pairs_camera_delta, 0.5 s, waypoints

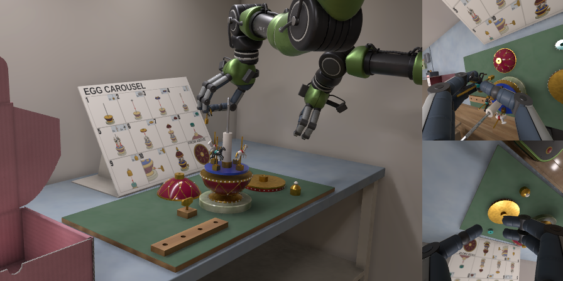R 234 -13 1344, -37 90 23, -8 22 -97, 30, tips 0 -24 130, 12 23 131, -12 23 131. L 7 -69 1226, -57 82 1, 67 45 59, 4, tips 0 -11 134, 12 -33 147, -12 -31 147. Base. Camera 422, 3 -97 -22

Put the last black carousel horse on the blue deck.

R: position x=+0 y=+0 z=+0 grip=-1 thumb thumb_x=+0 thumb_y=+0 thumb_z=+0 index index_x=+0 index_y=+0 index_z=+0 middle middle_x=+0 middle_y=+0 middle_z=+0 | L: position x=+69 y=+57 z=-25 rotation rx=-3.5 ry=-19.8 rz=-12.2 grip=-4 thumb thumb_x=+0 thumb_y=-4 thumb_z=-3 index index_x=+0 index_y=+6 index_z=-1 middle middle_x=+0 middle_y=+10 middle_z=-2 | base forward=+0 left=+0 turn_left=+0.0
